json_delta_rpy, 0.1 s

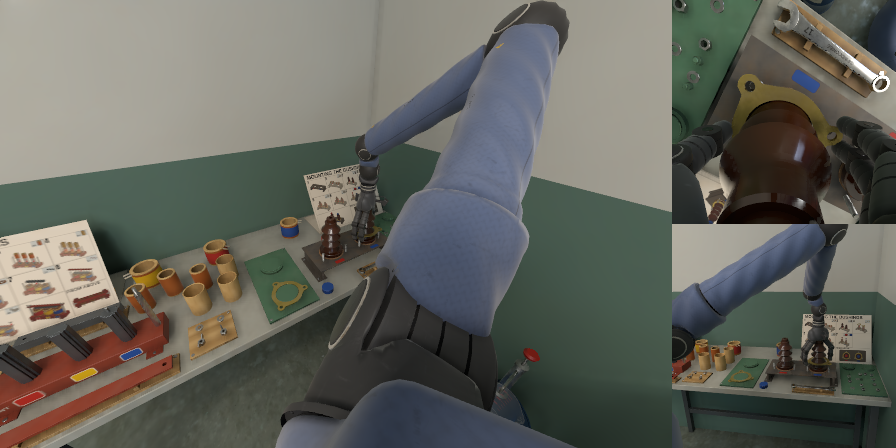R 277 -894 104, -1 0 -100, 13 99 0, 117, tips 0 -70 177, 15 70 178, -15 69 179. Base. Head -68 32. Camera 85 -93 641, 32 -78 -53, -93 -38 0

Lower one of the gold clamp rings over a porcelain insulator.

{"arm": {"thumb": {"thumb_x": 0.0, "thumb_y": -2.2, "thumb_z": 0.0}, "index": {"index_x": 0.0, "index_y": 2.1, "index_z": -1.0}, "middle": {"middle_x": 0.0, "middle_y": 1.2, "middle_z": -1.0}}}
